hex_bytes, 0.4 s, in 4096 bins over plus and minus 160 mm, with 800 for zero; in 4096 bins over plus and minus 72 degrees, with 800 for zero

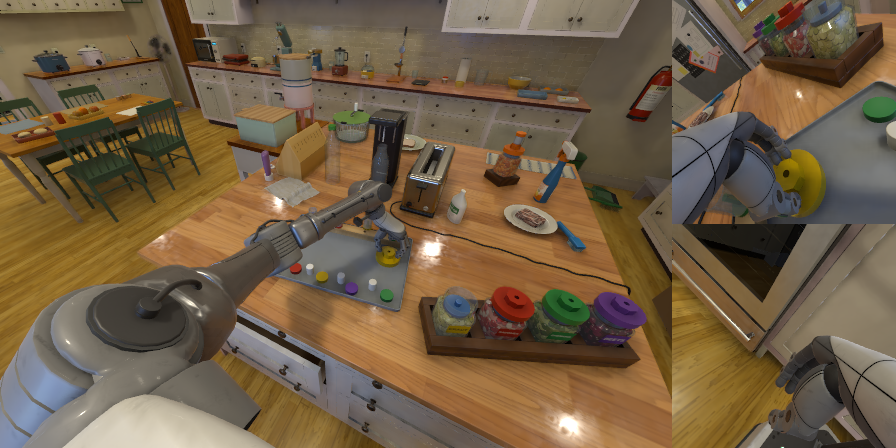R 218 1129 -329, 0 100 0, -23 0 -97, 30, tips 15 28 134, 25 74 135, 6 74 135, -11 74 131. L 180 647 622, -1 100 0, -96 -1 28, 45, tips 14 -20 134, 25 -81 135, 7 -81 135, -11 -43 71. Base. Head 35 40. Camera 1601, 0 65 76, 100 0 0

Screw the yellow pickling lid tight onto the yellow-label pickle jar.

800800800800800800B6B800800800800800800800800800800800800800806806800800800B338157A7800800855800800867800800800800800800800800800
